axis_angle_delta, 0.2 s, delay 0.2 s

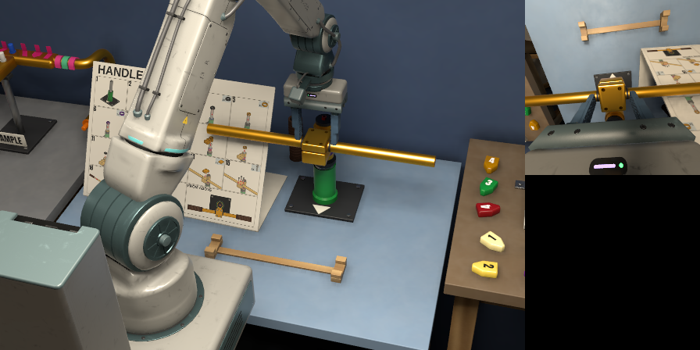R 534 -135 994, 0 0 -100, 1 100 0, 62. Base. Camera -613 -460 1860, 73 28 -63, 31 -95 -6

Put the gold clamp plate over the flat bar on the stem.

position: 0.0 0.0 1.5
base: 0.0 0.0 0.0
